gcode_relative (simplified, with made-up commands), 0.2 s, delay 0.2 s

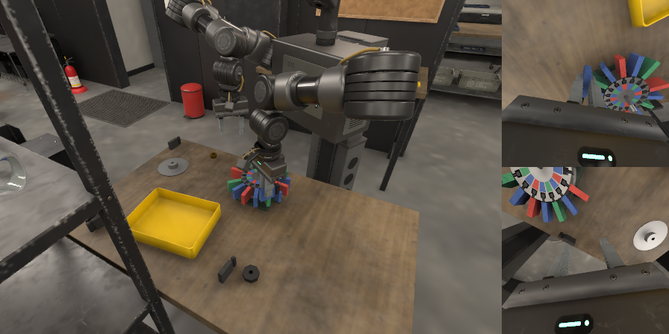R 377 -70 178, 0 0 -100, 95 -30 0, 54. L 426 202 133, 0 0 -100, -7 -100 0, 11. Base. Camera 768 651 641, -43 -67 -60, -83 55 -1

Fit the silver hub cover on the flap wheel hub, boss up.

T1 G91 G1 X28.9 Y-26.8 Z-19.5
T2 G91 G1 X2.1 Y-41.6 Z-0.7 A0.1 B0.0 C-8.6 S0.0
